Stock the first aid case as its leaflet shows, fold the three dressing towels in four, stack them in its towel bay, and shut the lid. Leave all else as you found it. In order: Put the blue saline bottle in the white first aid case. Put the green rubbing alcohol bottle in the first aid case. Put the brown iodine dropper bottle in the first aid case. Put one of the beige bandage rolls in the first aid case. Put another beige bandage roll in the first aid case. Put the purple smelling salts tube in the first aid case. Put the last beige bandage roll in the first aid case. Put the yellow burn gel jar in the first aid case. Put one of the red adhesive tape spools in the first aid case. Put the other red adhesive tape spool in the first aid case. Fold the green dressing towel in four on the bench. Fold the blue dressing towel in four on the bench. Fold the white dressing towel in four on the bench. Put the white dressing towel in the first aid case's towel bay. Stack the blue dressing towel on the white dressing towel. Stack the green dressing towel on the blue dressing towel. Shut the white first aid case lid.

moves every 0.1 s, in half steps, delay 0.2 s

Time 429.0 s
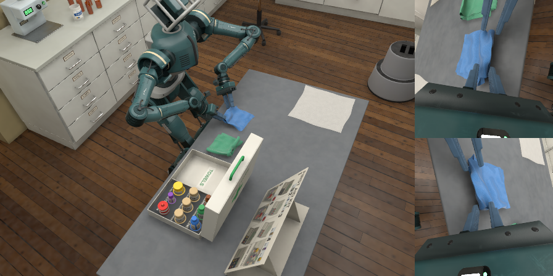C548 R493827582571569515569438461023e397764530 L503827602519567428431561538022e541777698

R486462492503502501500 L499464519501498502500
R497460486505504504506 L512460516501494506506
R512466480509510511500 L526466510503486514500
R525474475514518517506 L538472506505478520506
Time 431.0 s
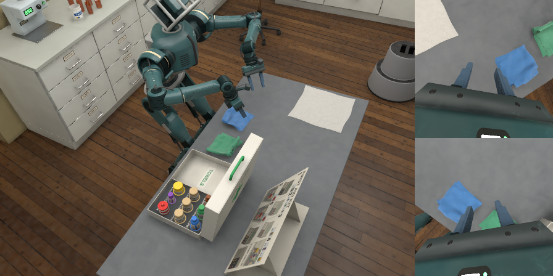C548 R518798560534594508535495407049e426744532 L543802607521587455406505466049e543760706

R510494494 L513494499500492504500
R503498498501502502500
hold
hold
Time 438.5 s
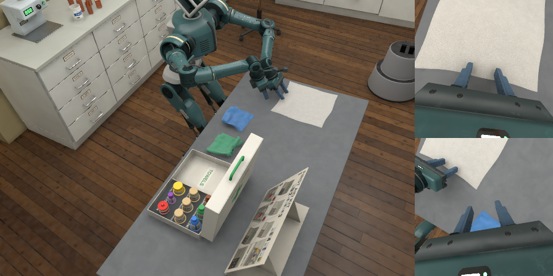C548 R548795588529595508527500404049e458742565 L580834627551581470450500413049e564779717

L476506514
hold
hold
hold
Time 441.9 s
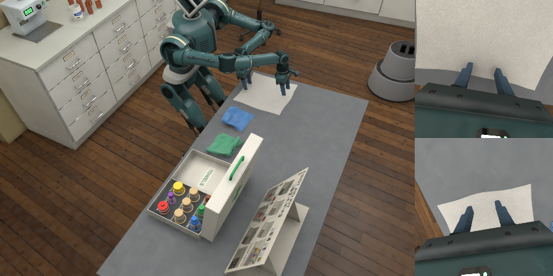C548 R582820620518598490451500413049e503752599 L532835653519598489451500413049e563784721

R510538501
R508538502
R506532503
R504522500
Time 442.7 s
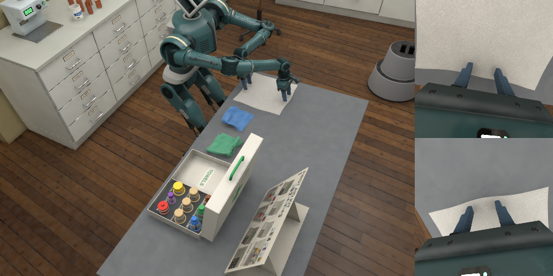C548 R584832621518598490451500413049e505760603 L532835653519598489451500413049e563784721

R502510499500502500500
R500508500
R500510500
hold
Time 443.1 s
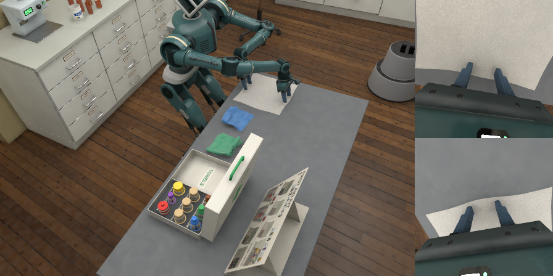C548 R584834621518598490451500413049e505761603 L532835653519598489451500413049e563784721

hold
R500508500502500499490 L501508502501500502490
R500508500502500499490 L501508502501500502490
R500508500500498500490 L500506500501500502490
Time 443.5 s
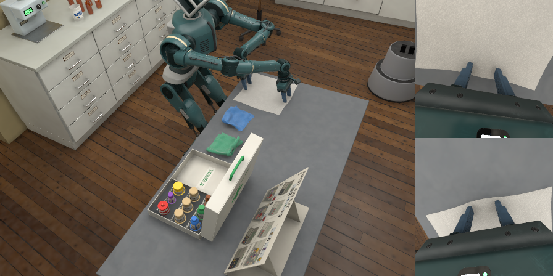C548 R584834621518598489450499413049e505761604 L532835653519598489451500413049e563784721

R499508503501498502490 L500506500501500502490
R499508503503500501490
L501506502500500500497
R501508502502500499497
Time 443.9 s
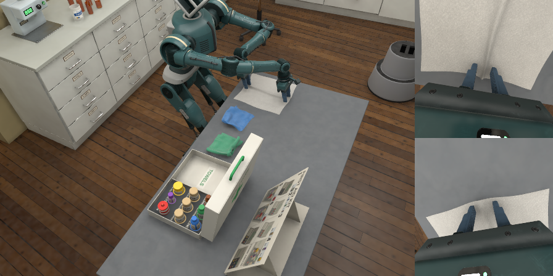C548 R584834621518598489451499413038e505761604 L532835653518598490451500413029e563784721

hold
hold
R498508501500500500490 L501506502501500502490
hold
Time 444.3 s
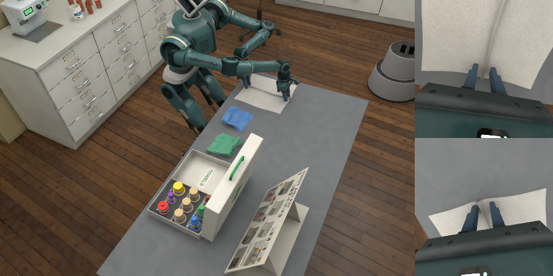C548 R584834621518598490451500413027e505761603 L532835653518598489451500413026e563784721

L500506500
hold
R501508502503500501492 L500506500500500500492
hold
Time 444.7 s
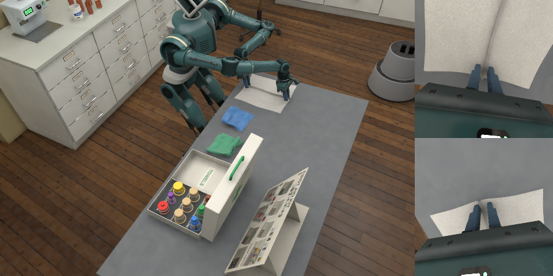C548 R584834621518598489450500413017e505761603 L532835653518598489451500413016e564784721

R499508503500500500497 L500506500500500500497
hold
R499508498501500502505 L501506502503500501505
hold
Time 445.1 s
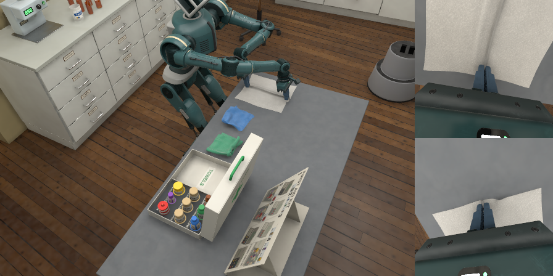C548 R584834621519598489450500413003e505761603 L531835653518598489451499413002e563784721

hold
L500506500500500500500
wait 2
R500502500 L502500499
hold
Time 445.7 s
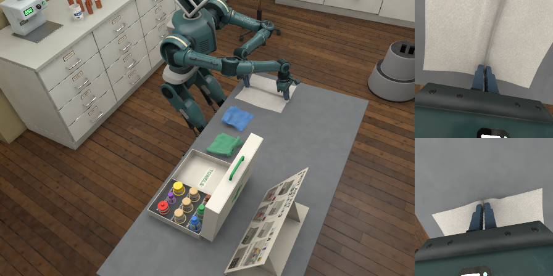C548 R584834621518598490450500413006e505761603 L531835653518598490450500413005e563784721

hold
hold
L500502500
R500502500500500500495 L500502500500500500495
hold
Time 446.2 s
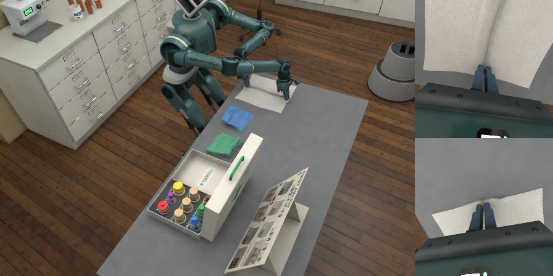C548 R584834621518598490450500413006e505761603 L532835653518598490450500413005e563784721

hold
R502500499 L500500500
R502498499 L500498500
hold
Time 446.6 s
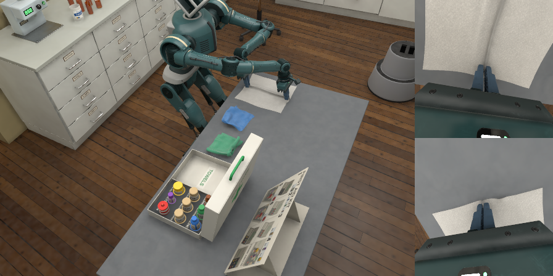C548 R584834621518598490450500413002e505761603 L532835653518598490450500413005e563784721

hold
R500500500
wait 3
R500494500 L500496500
R500488500 L500490500
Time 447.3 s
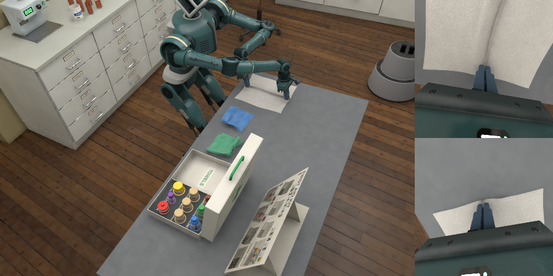C548 R585834621518598490450500413002e505761604 L532835653518598490450500413002e563784720

R500482500 L500482500
R502478499 L501478502
R502476499 L499476503
R501474502499500498500 L500474504
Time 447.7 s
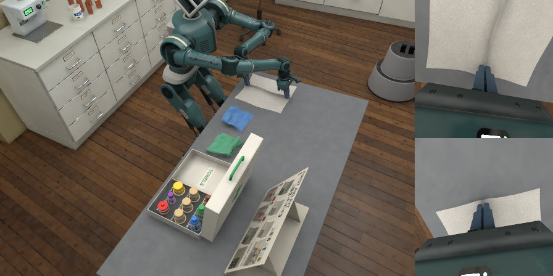C548 R585830621518598490450500413002e505759603 L532831653518598490450500413002e564782720

R504468507501498497500 L504468507502500499500
R508462509505498497500 L506464510505500497500
R509460511507500496500 L507462512507500496500e509460495
R509460511507502496500 L506460515507500496500e511442496
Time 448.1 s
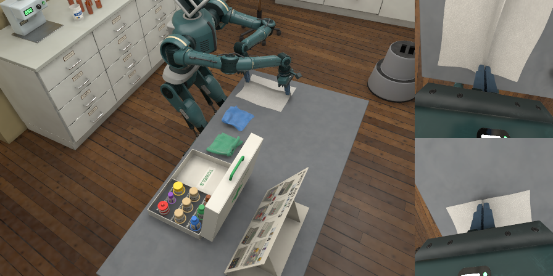C548 R585824622519598491451501413002e505756603 L532825654519598491451501413002e565780720

R509458516505500497500 L508460518507500496500e509440500
R510462517505500497500 L508462518508500498500e507444505
R515460523509500495500 L513460523508500498500e508434509
R518462529510500494500e498502505 L517462530509500495500e505434518
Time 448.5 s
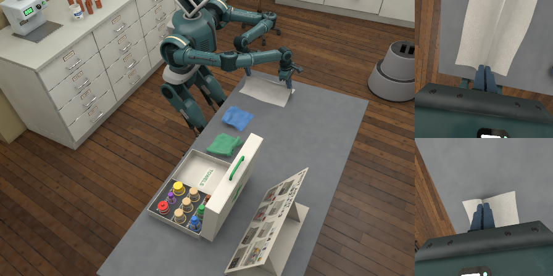C548 R587814626521598496451507413002e505751603 L534815658522597496451508413002e567766720

R521462534510500494500e507490517 L521462537510500494500e501438522
R523464537509500492500 L520464539512500493500e502440524
R524466539509500492500 L521466541513500495500e499442526
R524464539510500494500 L523466540511500496500e494442531
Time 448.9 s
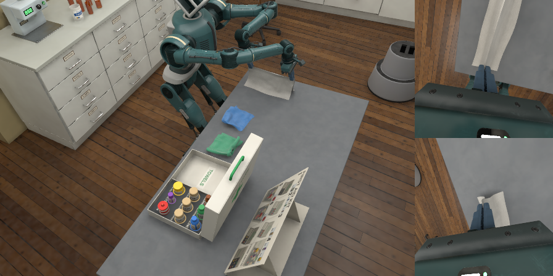C548 R591806632525597503451515414002e506750605 L538808664526597502451515414002e568755723

R523468537510500494500 L523468540510500494500e494454531
R523470537509500492500 L519468538510500494500e494462526
R518474529508500493500 L515474531510500497500e492462523
R514482520505500497500 L512482521508500498500e494470517
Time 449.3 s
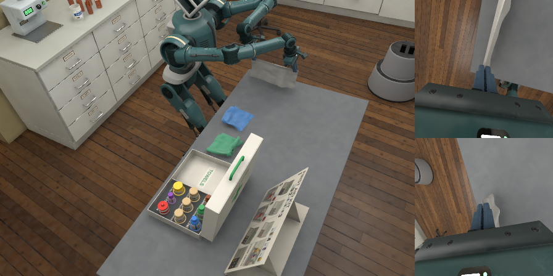C548 R596799641529595510452524415002e508748611 L543800673530595509452523416002e567743730

R508490509 L506490510
hold
hold
R500502500
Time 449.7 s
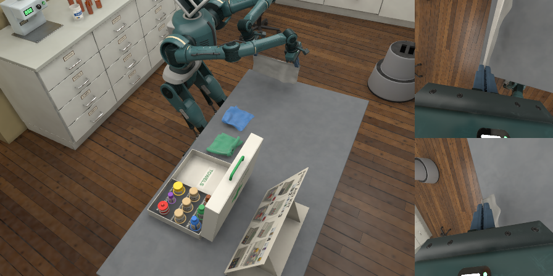C548 R598796645531594513453527416002e509748615 L545797677531594513452527416002e566737734

hold
hold
hold
hold
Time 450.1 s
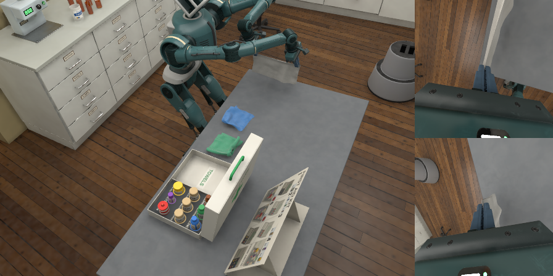C548 R598796645531594513453527416002e509748615 L545797677531594513452528417002e566737734

hold
hold
hold
hold
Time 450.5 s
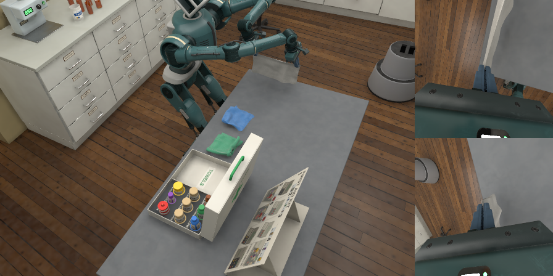C548 R598796645531594513453527416002e509748615 L545797677531594513452527417002e566737734

hold
hold
hold
hold
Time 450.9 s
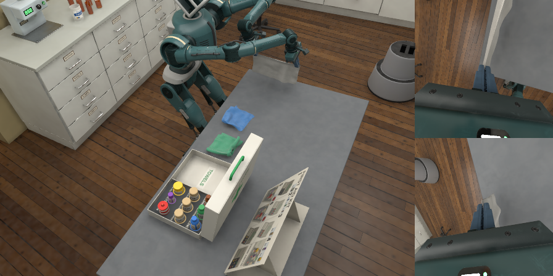C548 R598796645531594513453527416002e509748615 L545797677531594513452527417002e566737734

hold
hold
hold
hold
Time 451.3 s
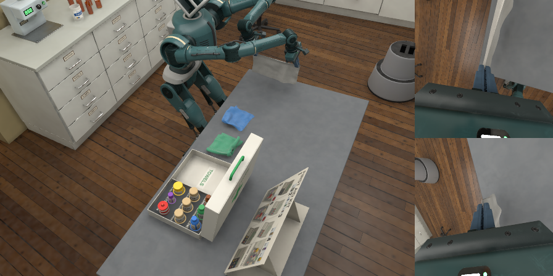C548 R598796645531594513453527416002e509748615 L545797677531594513452527417002e566737734

R501500497
R498504492503502496500 L495504496502500499500
R495510487 L490510487503500498500
R489516476505500497500 L487518477507500496500
R486520471507500496500 L485522474507500496500e488486447
R482522469509500495500 L482524471507500496500e484480443
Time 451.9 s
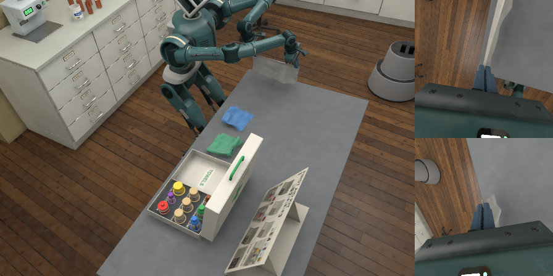C548 R597797643532594514453529417002e507748609 L544798675532593515453529417002e565738728

R482522469508500493500 L481522470507498496500e485492440
R484522468 L481522470506500499500e486500446
R485524469503500498500 L481522470504500500500e489510451
R483522470503500498500 L482522471503500498500e488510454
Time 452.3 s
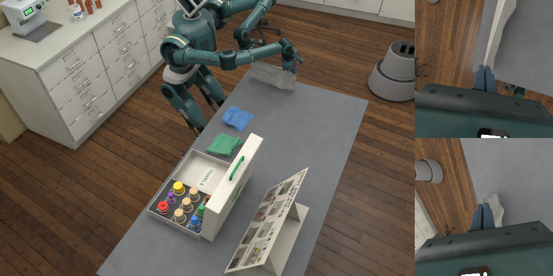C548 R594802637535592519454535418002e503750600 L541803669535592519454535418002e563735719

R482522469 L482522471e487512457
R484522468502500499500 L482522471502500499500
R485522469502500499500 L482522471
R485520469501500497500 L481520470502500499500
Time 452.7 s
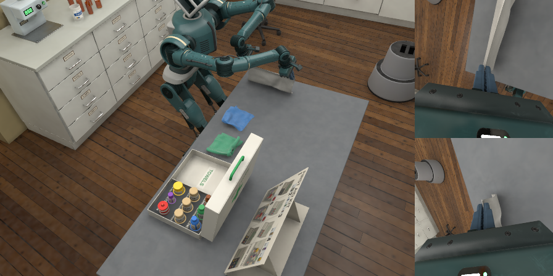C548 R589807630536591522454537419002e498754591 L537808662536591522454538420002e560738706

R482520469501500497500 L481520470503500498500
R482522469503500498500 L482522471
R484522468 L482522471503500501500
R485522469 L482522471503500501500
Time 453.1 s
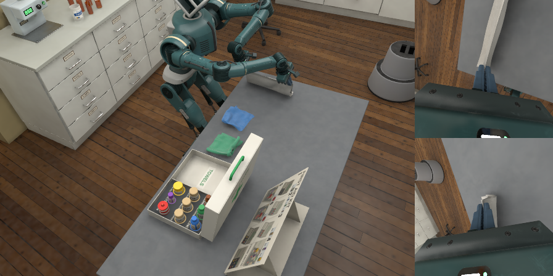C548 R586811624537590523455539420002e495756587 L533812656537590523455539420002e557740700

R485520469501502497500 L482520471502500499500
R486520471 L482520471502500499500
R486520471502500499500 L483520473
R486518471 L485520474502498499500
